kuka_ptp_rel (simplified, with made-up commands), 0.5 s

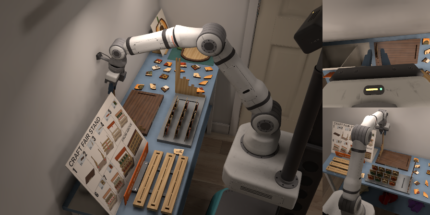R joints -8 33 78 0 55 0, 718 91 1013, 24 3 -97, 13 -99 0, 25. Torso joints 440. Camera 1 1181 2010, 31 -69 -65, -92 -40 -1

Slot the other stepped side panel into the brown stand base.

PTP_REL {A1 4.99, A2 -7.86, A3 5.98, A4 1.46, A5 1.94, A6 -5.62}
